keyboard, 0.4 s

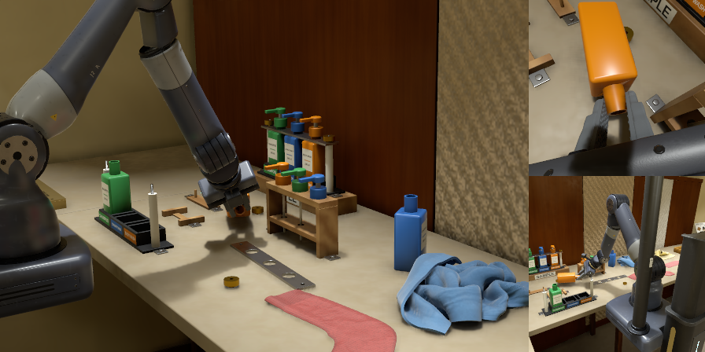R -68 491 1714, 17 70 69, 93 -35 12, 23. Base. Camera 549, -1 24 97, 100 3 0

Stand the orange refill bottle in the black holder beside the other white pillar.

> a3 r39 s14 x6
